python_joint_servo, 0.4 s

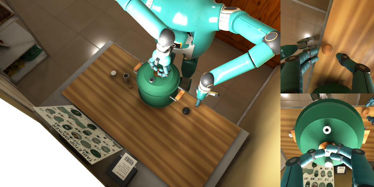R joints 148 42 -111 97 130 -75 -5, 421 -31 1143, 13 -9 -99, 31 95 -5, 6, tips 0 -13 130, 12 5 129, -12 13 131. L joints 127 65 -127 117 -72 52 55, 407 208 935, 0 -1 -100, 100 -9 0, 46, tips 0 32 145, 12 -31 146, -12 -31 147. Torso joints 473. Base. Camera 959 131 2087, -38 -20 -90, -34 94 -6
right.servo_j([2.584, 0.739, -1.934, 1.688, 2.267, -1.312, -0.082])
right.gripper.move(0.006)
right.move_thumb(0.000, -0.013, 0.130)
right.move_index(0.012, 0.005, 0.129)
right.move_middle(-0.012, 0.013, 0.131)
left.servo_j([2.216, 1.134, -2.214, 2.049, -1.252, 0.909, 0.968])
left.gripper.move(0.046)
left.move_thumb(0.000, 0.032, 0.145)
left.move_index(0.012, -0.031, 0.146)
left.move_middle(-0.012, -0.031, 0.147)
torso.move(0.473)
base.move(0.000, 0.000, 0.000)

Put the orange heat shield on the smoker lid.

right.servo_j([2.578, 0.740, -1.933, 1.689, 2.268, -1.308, -0.081])
right.gripper.move(0.015)
right.move_thumb(0.000, -0.019, 0.130)
right.move_index(0.012, 0.013, 0.130)
right.move_middle(-0.012, 0.019, 0.131)
left.gripper.move(0.047)
left.move_thumb(0.000, 0.033, 0.145)
